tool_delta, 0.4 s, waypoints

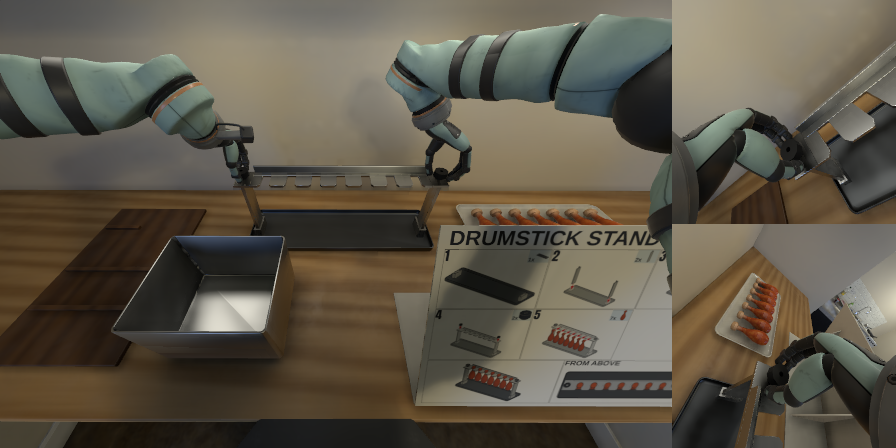R 222 273 403, 0 100 0, 92 0 -38, 28, tips 12 19 104, 21 60 105, 5 58 105. L -203 273 405, 0 100 0, 12 0 -99, 29, tips 13 -19 104, 21 -62 105, 5 -59 105. Base. Head 0 38. Camera 1343, 0 73 68, 100 0 0

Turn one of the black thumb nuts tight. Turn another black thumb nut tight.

R501502501500500500502t500499500i499501500m500503500 L501500500500500500501t500500500i500501500m500499501 B500500500
